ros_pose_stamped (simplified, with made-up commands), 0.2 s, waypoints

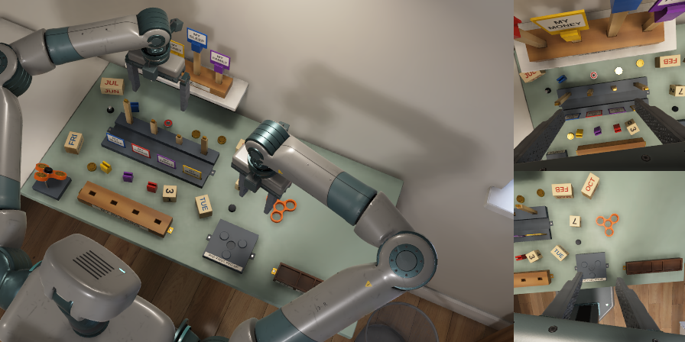R 471 -167 1046, -1 -1 -100, -22 -97 1, 60. L 657 181 1004, 0 0 -100, 0 -100 0, 128. Base. Camera -94 -286 2269, 46 11 -88, 39 -92 9
right_pose: {position: {x: 0.4707, y: -0.1673, z: 1.0456}, orientation: {x: 0.994, y: -0.113, z: -0.003, w: 0.003}}
right_gripper: {position: 0.0601}
left_pose: {position: {x: 0.6573, y: 0.1808, z: 1.0042}, orientation: {x: -1.000, y: -0.001, z: 0.001, w: 0.001}}
left_gripper: {position: 0.1280}
base: {forward: 0.0000, left: 0.0000, turn_left: 0.000}

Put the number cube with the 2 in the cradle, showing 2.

right_pose: {position: {x: 0.4764, y: -0.1100, z: 1.0078}, orientation: {x: 0.976, y: -0.216, z: -0.004, w: -0.001}}
left_pose: {position: {x: 0.6572, y: 0.1808, z: 1.0043}, orientation: {x: -1.000, y: -0.001, z: 0.001, w: 0.000}}
base: {forward: -0.0002, left: -0.0001, turn_left: 0.000}
